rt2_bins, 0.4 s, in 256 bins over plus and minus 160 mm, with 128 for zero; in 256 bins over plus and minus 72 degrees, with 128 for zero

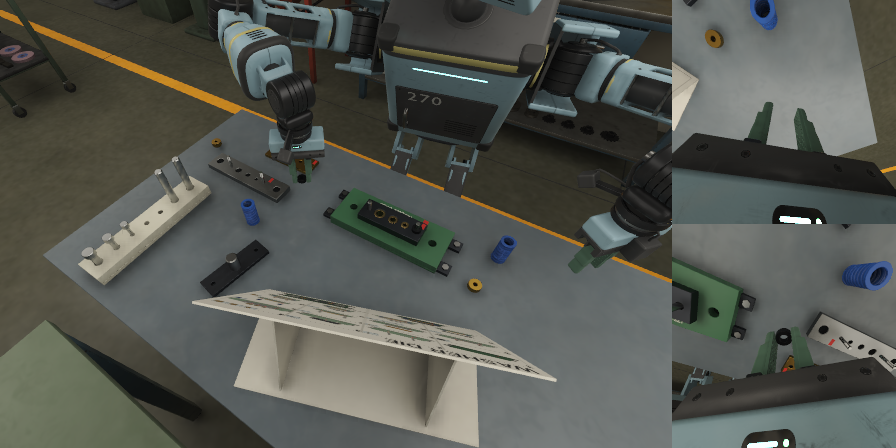R 471 -249 98, 0 0 -100, 45 -89 0, 21. L 512 331 132, 0 0 -100, -61 79 -1, 31. Base. Camera 961 49 650, -56 -25 -79, -38 92 -2

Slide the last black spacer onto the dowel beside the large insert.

0 123 201 134 128 128 128 254 128 128 128 128 128 128 183 128 128 128
